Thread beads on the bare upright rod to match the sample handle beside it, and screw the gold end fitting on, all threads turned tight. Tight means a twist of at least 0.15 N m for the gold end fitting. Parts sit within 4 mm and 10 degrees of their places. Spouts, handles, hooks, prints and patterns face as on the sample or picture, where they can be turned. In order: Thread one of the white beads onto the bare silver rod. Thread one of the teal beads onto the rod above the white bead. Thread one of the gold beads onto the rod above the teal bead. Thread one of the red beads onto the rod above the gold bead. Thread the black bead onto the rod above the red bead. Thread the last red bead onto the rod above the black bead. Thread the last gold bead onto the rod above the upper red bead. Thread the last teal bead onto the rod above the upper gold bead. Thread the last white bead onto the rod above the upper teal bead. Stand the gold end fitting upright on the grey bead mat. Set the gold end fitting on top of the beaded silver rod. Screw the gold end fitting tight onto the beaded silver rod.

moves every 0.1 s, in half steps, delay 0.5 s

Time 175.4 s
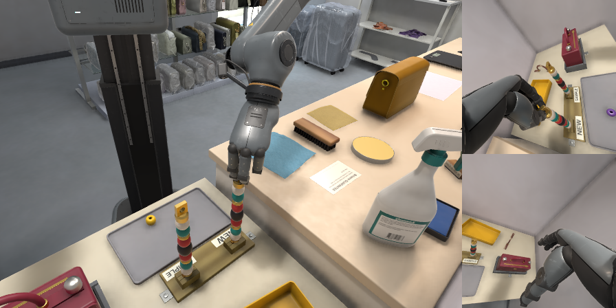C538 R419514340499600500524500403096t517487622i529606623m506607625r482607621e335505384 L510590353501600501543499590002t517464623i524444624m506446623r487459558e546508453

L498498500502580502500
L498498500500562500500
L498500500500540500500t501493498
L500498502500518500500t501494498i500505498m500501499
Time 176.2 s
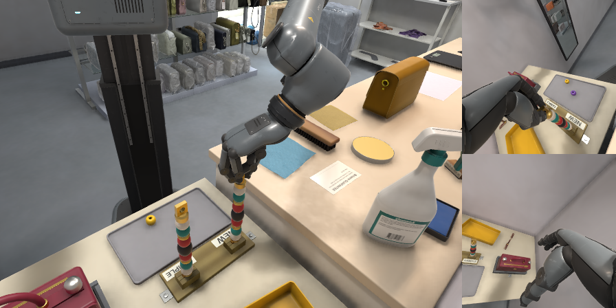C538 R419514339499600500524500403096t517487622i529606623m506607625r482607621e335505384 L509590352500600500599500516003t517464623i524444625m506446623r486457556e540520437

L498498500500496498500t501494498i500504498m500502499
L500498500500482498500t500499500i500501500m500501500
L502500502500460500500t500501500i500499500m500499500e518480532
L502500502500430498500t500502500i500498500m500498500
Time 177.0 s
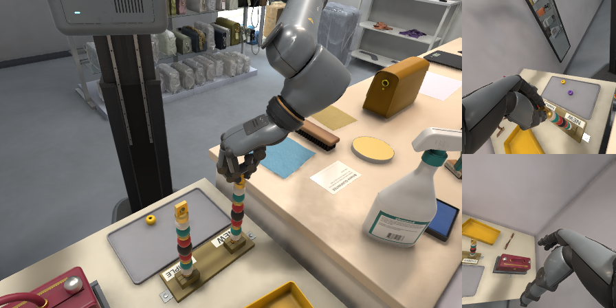C538 R419514339499600500524500403096t517487622i529606623m506607625r482607621e335505384 L510590352501600500596499527005t517465623i524444625m506445623r486457556e541519440

L498500500498440500500m500491501r500501505e506480523
L498498502500442500500r500501506
L497500504500442500500r500501505
L500502502498432500500r500501504
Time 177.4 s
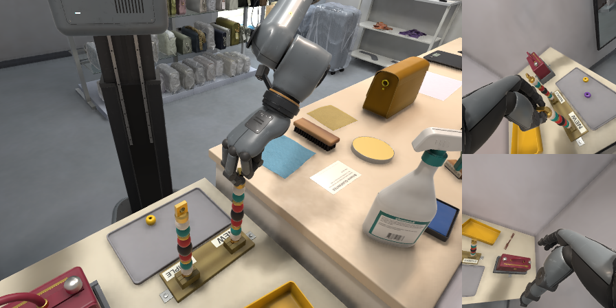C538 R419514340499600500524500403096t517487622i529606623m506607625r482607621e335505383 L510590353501600501564499577013t517469623i525439625m506440623r486458557e546510450

L500500500498420500500
L500498498498410500500e495526481
L498498498498404498500
L498500498500398498500
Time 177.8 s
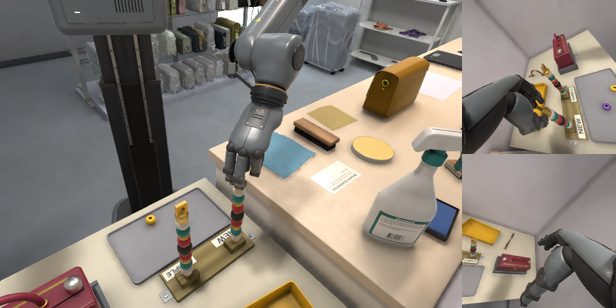C538 R419514340499600500524500403096t517487622i529606623m506607625r482607621e335505384 L510590353501600501530498595027t517475623i525431625m506431624r487459563e547509454

L498500500500396498500e471530429
L500500500500396498500
L500498500500398498500
L498500502502408498500e456530433
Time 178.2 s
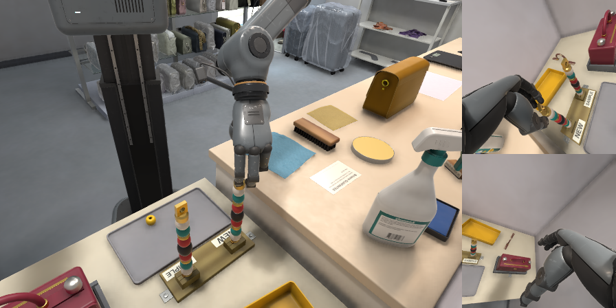C538 R419514340499600500524500403096t517487622i529606623m506607625r482607621e335505383 L510590353500600500470500595028t517475623i526431625m506431624r487460566e546515451

L498500502502430498500
L498500500502454498500
L500498500502478498500
hold
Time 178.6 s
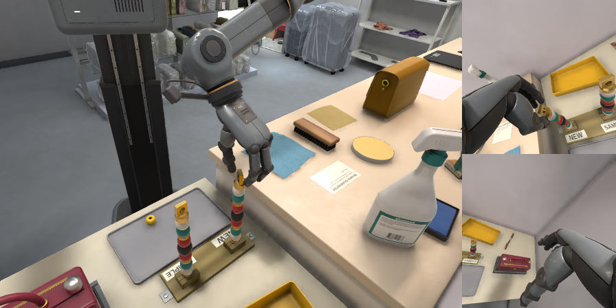C538 R419514340499600500524500403096t517487622i529606623m506607625r482607621e335505384 L510590353500600499408500538028t517475623i526431625m506431624r487460566e539522436

hold
hold
L500500500500504502500t500497500i500505500m500504500
L500500500500506502500t500496500
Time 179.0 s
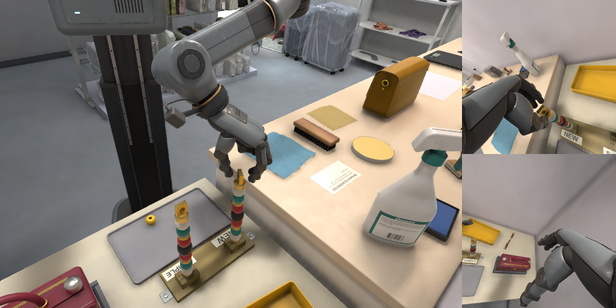C538 R419514340499600500524500403096t517487622i529606623m506607625r482607621e335505384 L509590353500600500400500502028t517475623i526431625m506431624r487460566e533526429

Li499505500m500505500
L500500502500504500500t500497500i499505500m500505500
L500502502500506500500t500497500i499505500m500505500
L500502500500508500500i499506500m500505500
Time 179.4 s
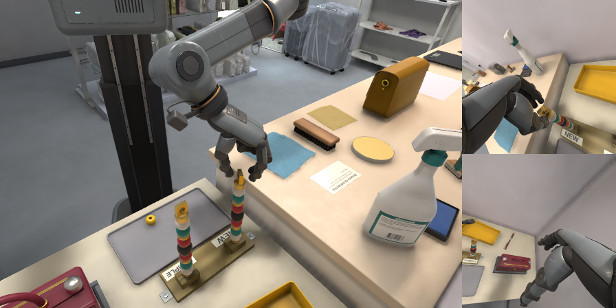C538 R419514340499600500524500403096t517487622i529606623m506607625r482607621e335505384 L510590353500600500400500503026t517475623i525432625m506432624r487460566e533526429

L500500500500512500500t500497501m500505500
L500498500498516500500t500497500m500503500
L500500500498524500500t500496500
L500500502500534502500t500495499i500504499m500502499
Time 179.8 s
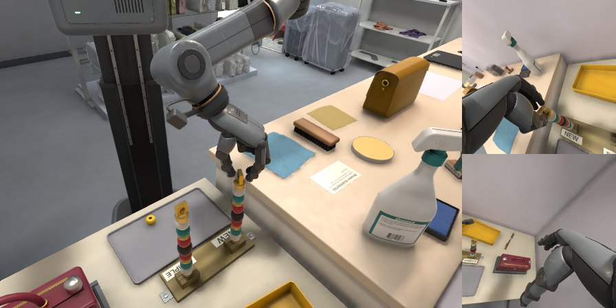C538 R419514340499600500524500403096t517487622i529606623m506607625r482607621e335505384 L510590354500600500400500506015t517470623i525439625m506438624r487460566e534525430

L500500502500546502500t502484495i499510497m500507497r500500498e524478533
L500500500500492500500t503475490i499515494m500511494r500500497
Lt503476490i499515494m500510495r500500497
Lt503477490i499516493m500510495r500500497
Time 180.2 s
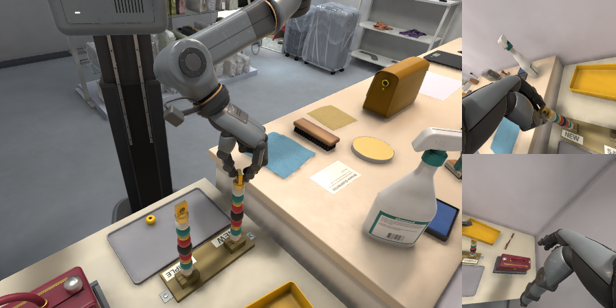C538 R419514340499600500524500403096t517487622i529606623m506607625r482607621e335505384 L510590353500600500402501519009t517468624i524442625m506443624r487460566e536525432

Li499517493m500506498r500500497
Lt504478491r500500497
Lt504482493i499514495m500503499r500500497
Lt503489497i499510497m500500501
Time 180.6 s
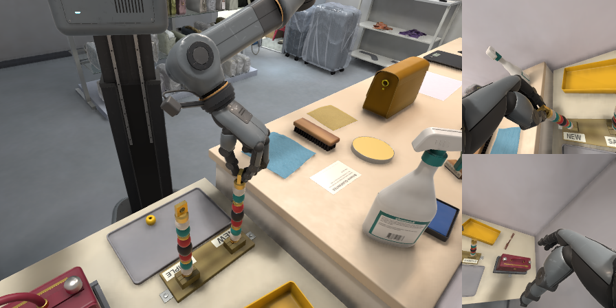C538 R419514340499600500524500403096t517487622i529606623m506607625r482607621e335505384 L510590354500600500403500524000t516462622i524444625m506448622r487460564e537524433

Lt502497499i499506498m500496502r500499497
Lt502499500i500505498m500496502
L498500500500508500500t501499500m500496502r500498499
L500500502500518500500t501499500i500504499r500499502
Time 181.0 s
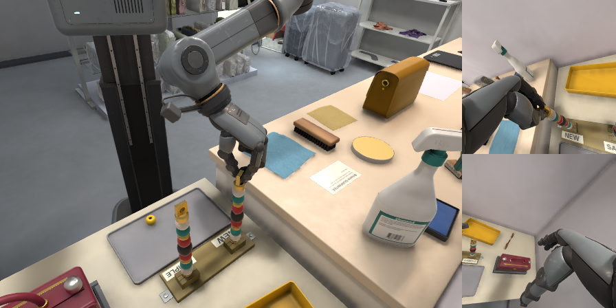C538 R419514340499600500524500403096t517487622i529606623m506607625r482607621e335505384 L510590353500600500403500523000t516462622i524445625m506450622r487460560e537524432

L502500502500528500500m500499500r500500503
L502500502500536500500t501498500r500501503
L500500500500546500500t500499500i500503499r500501503
L500500500500556500500r500501503
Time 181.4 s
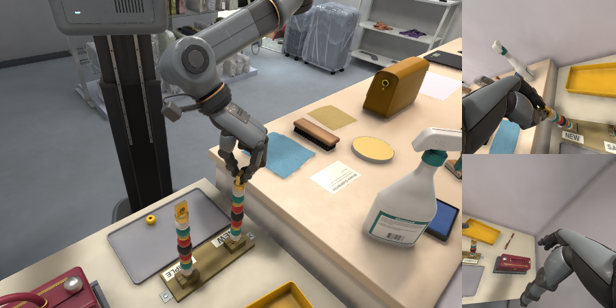C538 R419514340499600500524500403096t517487622i529606623m506607625r482607621e335505384 L510590353500600500403500524001t517464623i524445625m506447624r487459557e537523433

L500500500500560502500
L500500502500560502500t500499499i500502499m500499500r500500502
L502500502500558502500r500500502
L502500500500558502500e515476537
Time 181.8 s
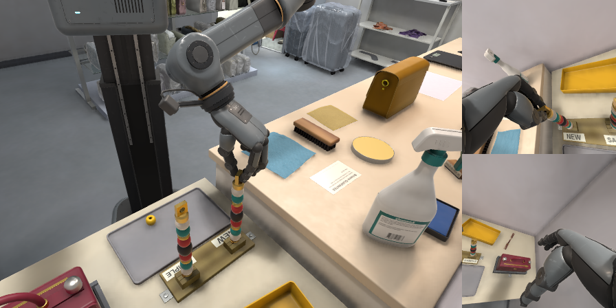C538 R419514340499600500524500403096t517487622i529606623m506607625r482607621e335505384 L510590353501600500414501550004t517466624i524445625m506446624r487459561e540522438

L500500500500558502500
L500498500500558502500t500494499i500504499m500502500
L500498500500560502500t500491498i500506498m500503499r500500497
L500498498498560500500t500491498
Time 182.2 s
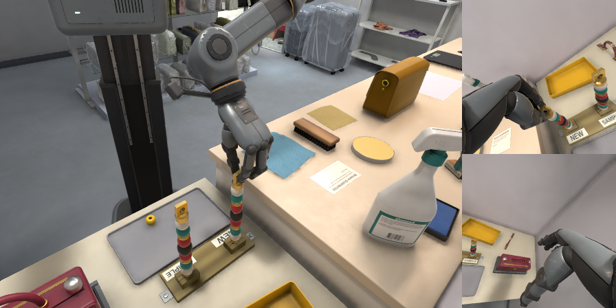C538 R419514340500600500524500403096t517487622i529606623m506607625r482607621e335505384 L510590353500600500444500583006t517467624i524444625m506445624r487459564e545518448

L500498500498558500500t499493498r500500497
L500498500500558502500t499496499i500505498r500500497
L500498500500560502500t500497499m500499500r500499498
L500498498500560500500t500498500i500504499r500499500
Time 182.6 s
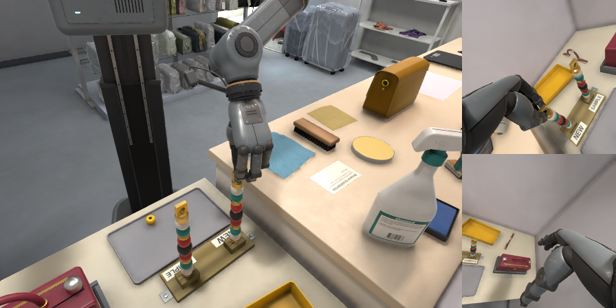C538 R419514340500600500524500403096t517487622i529606623m506607625r482607621e335505384 L510590353500600501480500598005t518466624i524444625m506446624r487459564e547514454

L500498500500560498500m500499501r500500502
L500500500500560500500t499498499m500499501r500501503
L498500502500560500500i500504499r500501503
L498500502500562500500t499497499e491522470
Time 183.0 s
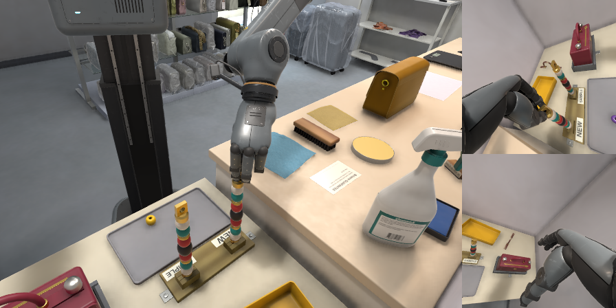C538 R419514340499600500524500403096t517487622i529606623m506607625r482607621e335505384 L510590353500600500530500595004t517466624i524444625m506447623r487459560e547509455

L498498502500562502500r500500502
L498498502502560502500
L498500502500560500500i500504499
L498500502500558500500r500500501e480516456
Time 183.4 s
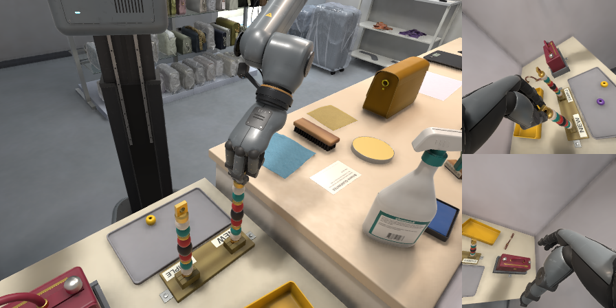C538 R419514340499600500524500403096t517487622i529606623m506607625r482607621e335505384 L510590353501600500564500577006t517468624i524444626m506446624r487459562e545509450

L498500502500544500500t499496499
L500498500500530498500
hold
L500500500500504500500
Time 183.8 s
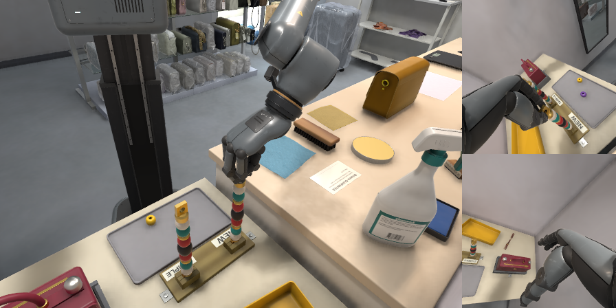C538 R419514340499600500524500403096t517487622i529606623m506607625r482607621e335505384 L510590353500600500591500541007t518468624i524443626m506446624r487460564e543515442

hold
hold
hold
Lt498496499i500504498
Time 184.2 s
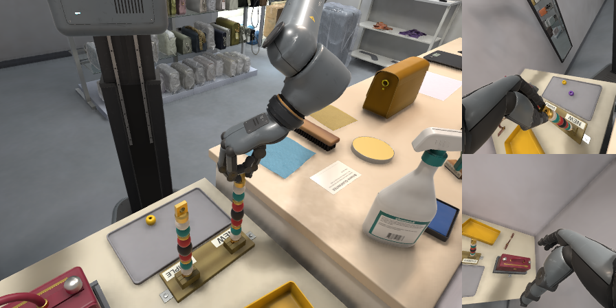C538 R419514340499600500524500403096t517487622i529606623m506607625r482607621e335505383 L509590353500600500599500513008t519469624i524443626m506446624r487460565e540517437

L500500502500488498500t499498499i500502499
L500500502502472498500t500501500i500500501
L502500502502446498500i500499500m500499500
L502500502500424498500t500502500i500498500m500498500
L502500502498420500500t500503500i500498499m500497500e521458553
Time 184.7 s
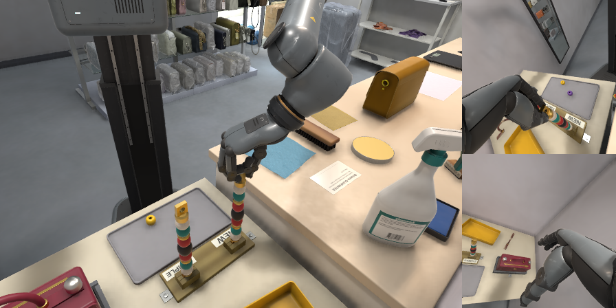C538 R419514340499600500524500403096t517487622i529606623m506607625r482607621e335505383 L509590353500600500599500513008t519469624i524443626m506446624r487460565e540517436

L502498502498424500500t500504500i501492500m500496500
L500498500498432500500t500507500i501486499m500489500r500500501e505460525
L498500500498440500500t499506499i501487499m500488500
L498500500500444500500t499502499i501493498r500500501e503480517
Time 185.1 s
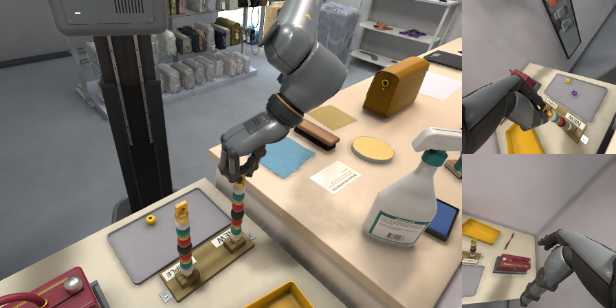C538 R419514340499600500524500403096t517487622i529606623m506607625r482607621e335505383 L510590353501600501587498549009t518470624i524444626m506445624r487460565e543513444

L498500502500444500500r500500501
L498500502500440500500
L500500502498434500500t499499500
L500500500498426500500
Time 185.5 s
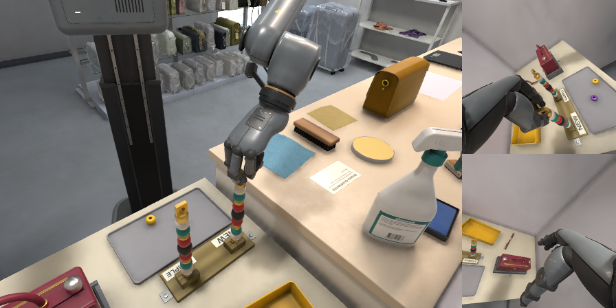C538 R419514340499600500524500403096t517487622i529606623m506607625r482607621e335505383 L510590353501600501556499583023t518476624i525435626m506437624r487460566e545505451

L500500498498416500500e495522481
L500500498498410498500
L498498498500408498500
L498498498500408498500
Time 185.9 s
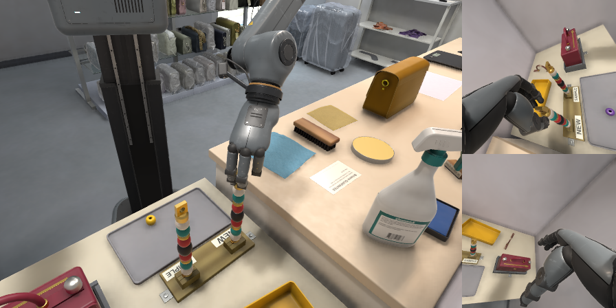C538 R419514340499600500524500403096t517487622i529606623m506607625r482607621e335505384 L510590354501600501508499600029t517477623i526430624m506431624r487460567e546507453

L500500500500408498500e470524433
L500500502500410498500
L498500500500410498500e460520433
L498502502502418498500
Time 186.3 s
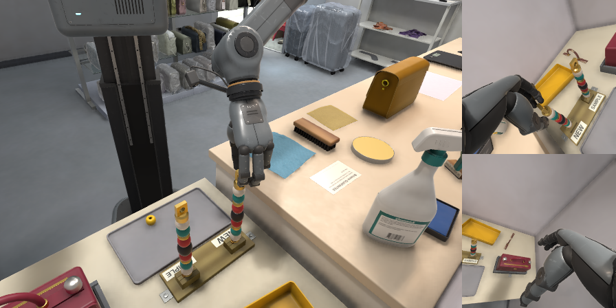C538 R419514340499600500524500403096t517487622i529606623m506607625r482607621e336506383 L510590354500600500453500588029t517476623i526430624m506431624r487460567e544512447

L498500500502438498500
L498500500502462498500
L500500502
hold
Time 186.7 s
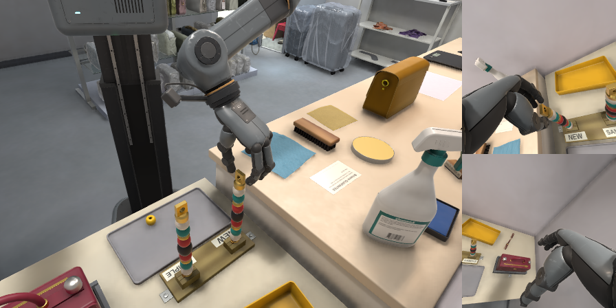C538 R419514340499600500524500403096t517487622i529606623m506607625r482607621e335505383 L510590354500600499408500539029t517476623i526430624m506431624r487460567e537517433

L500500502
hold
Lt500496500i500504500m500504500
L500500498500502502500
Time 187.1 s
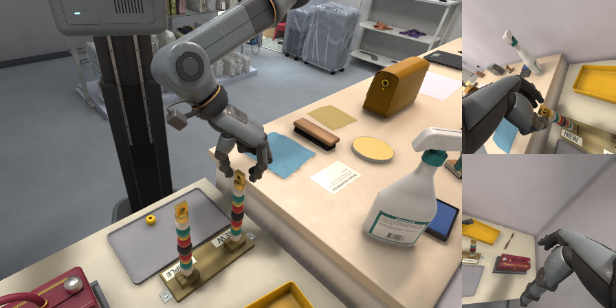C538 R419514340499600500524500403096t517487622i529606623m506607625r482607621e335505383 L510590353501600500400501500029t517476623i526430624m506431624r487460567e533520427

L500500498500504502500t500496500i500504500m500504500
L500500500500506502500t500496500i500504500m500504500
L500500500500506500500i500504500m500504500
L500500500500506500500t500497500i500505500m500504500
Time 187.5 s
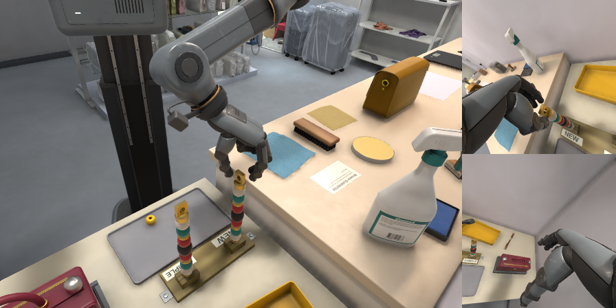C538 R419514340499600500524500403096t517487622i529606623m506607625r482607621e335505383 L510590354501600500400501500029t517476623i526430624m506431624r487460567e533520427

L500500500500508500500t500501500i500499500m500504500
L500500500500512500500i500499500m500504500
L500500500500520500500t501487497i499507498m500504498r500500499
L500500502500530500500t503472490i499516495m500510495r500500497
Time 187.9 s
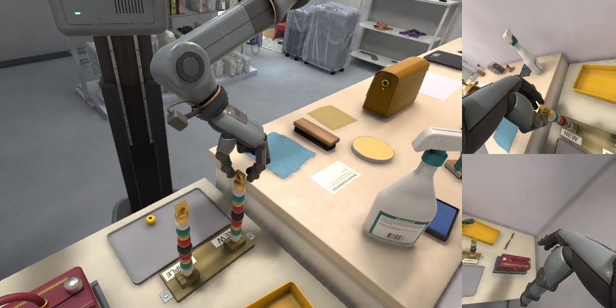C538 R419514340499600500524500403096t517487622i529606623m506607625r482607621e335505383 L510590353500600500400500503018t517471623i525436625m506436624r487460567e533520428

L502500502500540502500t505461481i498522491m500515491e520482526
L502500500500550502500t503476488i499514494m500510494r500500497
L500498500500556502500t499484492i499512495r500500497
L498498500500558502500t500482490m500509495r500500497
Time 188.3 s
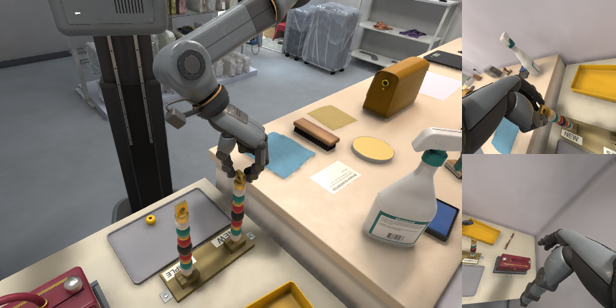C538 R419514340500600500524500403096t517487622i529606623m506607625r482607621e335505383 L509590353500600500401500511016t517471623i525436625m506442624r487460567e535519429

L500498500498550502500t500478489i499516494m500512495r500500497
L500498502498534502500t500477487i499517493m500512494r500500497
L500498502500524502500t499479489i499516494
L498498500500520500500t498485493i499513495m500508496r500499497
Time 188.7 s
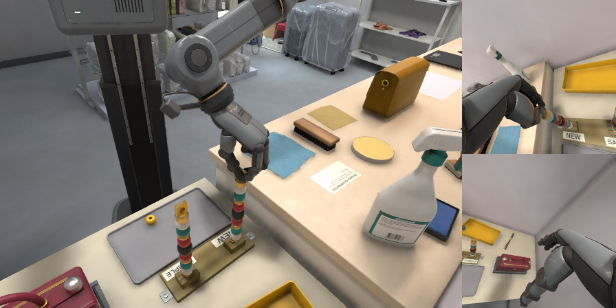C538 R419514340499600500524500403096t517487622i529606623m506607625r482607621e335505384 L510590353500600501410500543000t522455619i524443623m506446622r487460563e539516436

L500498500500518500500t496492497i499510497m500505498
L500500500500498500500
Lr500498499
hold
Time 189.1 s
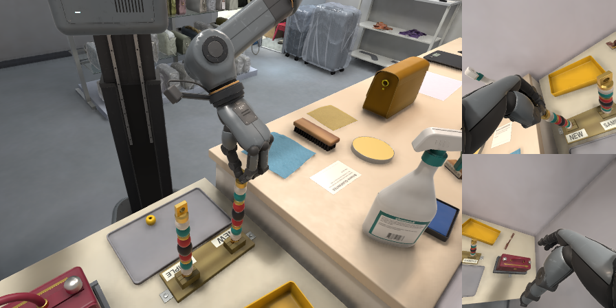C538 R419514340499600500524500403096t517487622i529606623m506607625r482607621e335505384 L510590353500600500428500569000t523454619i524444623m506448622r487459559e543515442

Lt496490496
hold
Lt496492497i499509497m500504498
L500500502500506500500t496493497i499508497
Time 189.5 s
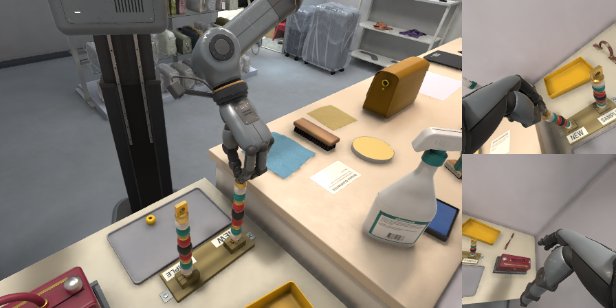C538 R419514340499600500524500403096t517487622i529606623m506607625r482607621e335505384 L510590353500600500432500573000t523455620i524444624m506448622r487458557e543515443

L500500502498516500500t495495498i499507497m500502499
L502500500498526500500t495497500i500506498m500501500
L502500500500534502500t495499500i500505498
L500502502500544502500t495500500m500501500
L500502502500552500500t494502501i500504499m500499500
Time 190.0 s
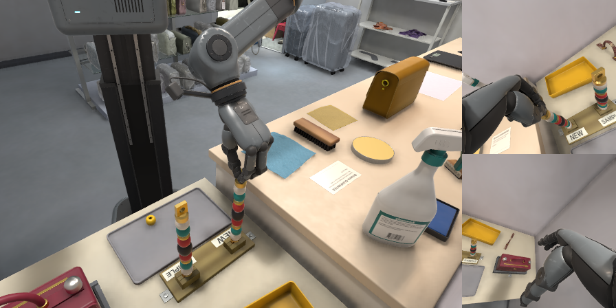C538 R419514340499600500524500403096t517487622i529606623m506607625r482607621e335505384 L510590353500600500433500574000t523455620i524444624m506448622r486457556e543514443

L500502500500556500500t494503501i500503499r500501501
L500502500500556502500t494504501m500498500r500501502e506476522
L500502500500556502500t494505501i500502499m500498501r500501503
L500502498500558502500t493506502r500501503
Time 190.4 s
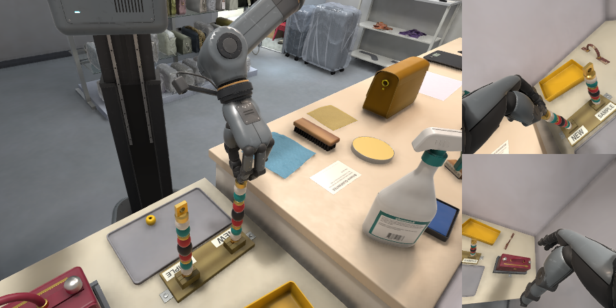C538 R419514340500600500524500403096t517487622i529606623m506607625r482607621e335505384 L510590353500600500453500588000t523455621i524443624m506448623r486457556e545513448

L502500500500558502500t494503501i500504499m500499501
L502500500500556500500t494500500i500505498m500499500r500500499
L502502498500556500500r500499498
L502502498500556500500t493501501i500504499
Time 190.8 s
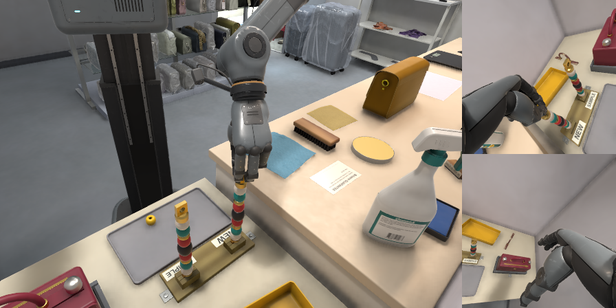C538 R419514340499600500524500403096t517487622i529606623m506607625r482607621e335504384 L510590353500600500498500600000t524455621i524442625m506448622r487458558e546509453

L500500500498554500500t492501501i500505499r500499499
L498500500498554500500t492500500r500500499
L498500500500546500500t491502501r500500499
L498500500500532500500t491504501i500504498m500498501
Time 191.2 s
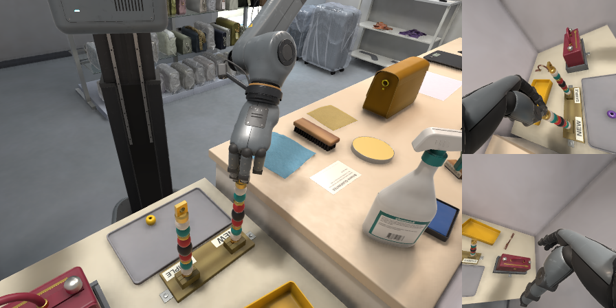C538 R419514340499600500524500403096t517487622i529606623m506607625r482607621e335505384 L510590353500600501534499594000t526455620i524442624m506448622r487458558e545504452

L498500502500524500500t490506502i500503499m500497502r500500501
L500500500500492500500r500501502
L500500500t489506502r500501502
L500500502500494500500r500501502
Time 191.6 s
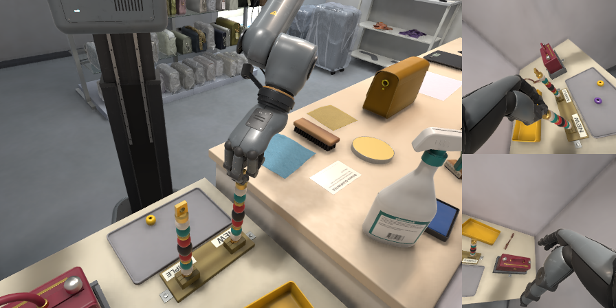C538 R419514340499600500524500403096t517487622i529606623m506607625r482607621e335505384 L510590353500600500565500576000t528454620i524442625m506449622r486457557e544504448

hold
hold
L500500500500510500500t490507502m500496501r500500501
L500500500500518500500r500500502
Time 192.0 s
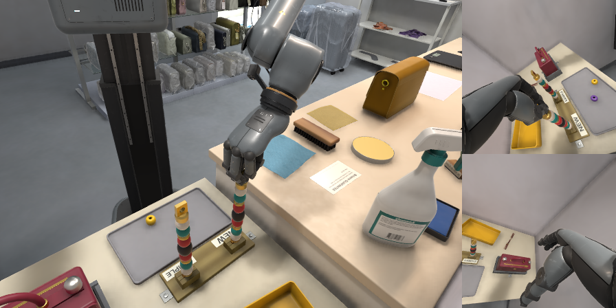C538 R419514340500600500524500403096t517487622i529606623m506607625r482607621e335505384 L510590353500600500565500576000t527454621i524442625m506449623r487458559e544505448

L498500500500528500500i500502500m500495502r500500502
L498500500500536502500t489508503r500500502
L498500500500548502500i500502499r500501502
L498500500500556500500t488509503r500501502e486524467
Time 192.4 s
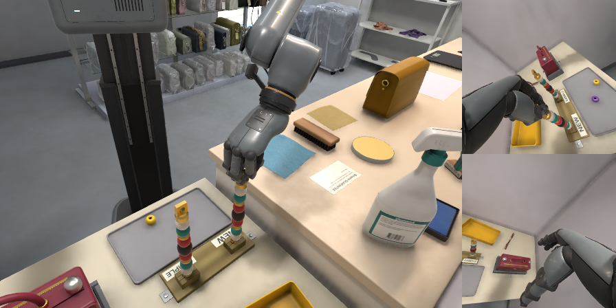C538 R419514340499600500524500403096t517487622i529606623m506607625r482607621e335505384 L510590353500600500568500573000t528454621i524442625m506449622r487459560e544505448

L498500500500560500500
L498500500500558502500r500500501
L498500500500540502500r500500501
L498500502500520500500
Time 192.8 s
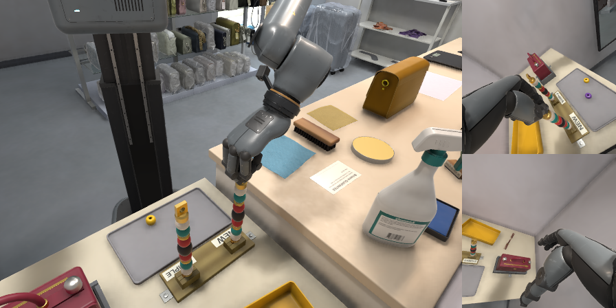C538 R419514340499600500524500403096t517487622i529606623m506607625r482607621e335505384 L510590353500600500583500555000t529454621i525442625m506449622r487459563e543509445

L500500502500512500500r500500501
L500498502500498500500
hold
hold
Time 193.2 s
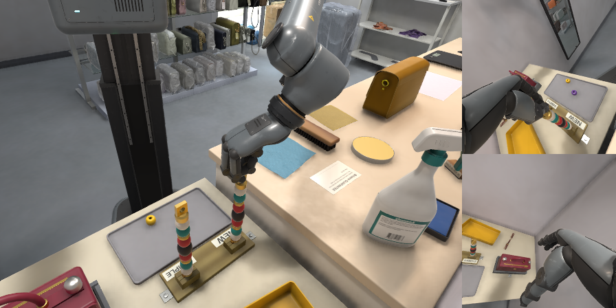C538 R419514339499600500524500403096t517487622i529606623m506607625r482607621e335505384 L510590352500600500598500520000t531452620i525441625m506451622r487460564e540514437

hold
hold
L500498500500510502500
L498498500502518502500
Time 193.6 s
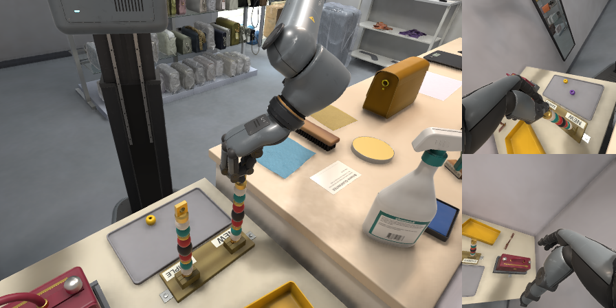C538 R419514340499600500524500403096t517487622i529606623m506607625r482607621e335505384 L510590353500600500598500522000t531452620i525441625m506451622r487460565e540514438

L498498502502520500500
L498498502500520500500
L498498502500520500500m500492503
L498498502500520500500
hold
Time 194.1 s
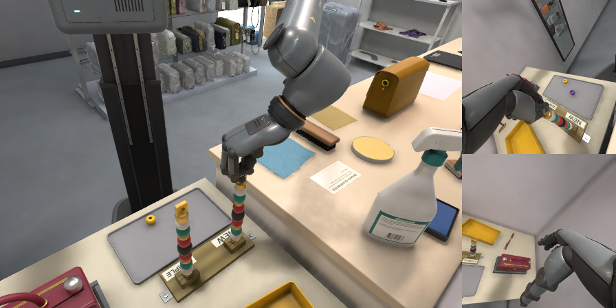C538 R419514340499600500524500403096t517487622i529606623m506607625r482607621e335505384 L510590352500600500599500516000t532452620i525441625m506451622r487460565e539515436

hold
L498498502502504502500
hold
hold
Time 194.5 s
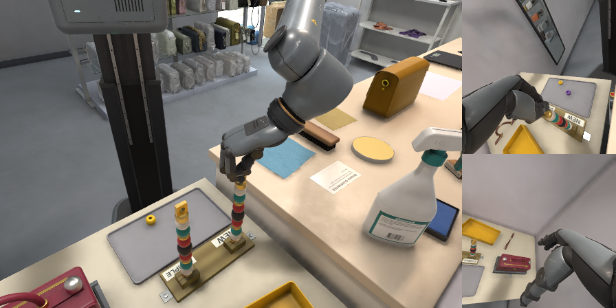C538 R419514340499600500524500403096t517487622i529606623m506607625r482607621e335505384 L510590352500600500600500504000t533451619i525441625m506452621r487460565e538516434

hold
hold
hold
hold
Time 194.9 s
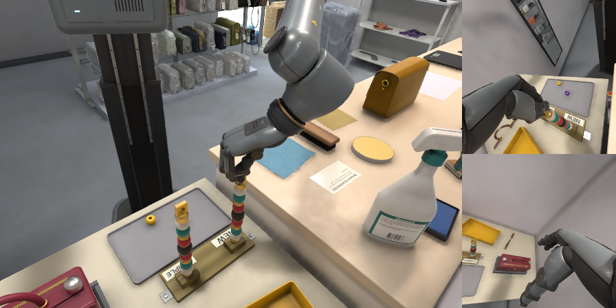C538 R419514340499600500524500403096t517487622i529606623m506607625r482607621e335505384 L510590352500600500600500503000t533450619i525441625m506452621r487460565e537517433

L499496504
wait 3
L498496502500490500500t484515505i500501500m500489503
L498496502500474500500t484523506i501492501m500483504r500500501
L499496504502456500500t484531505i501486500m500475504e521478530
L502498502502442500500t485531504i502482499m500472504r500500501
L504500501500438500500t490524500m500481501r500500501
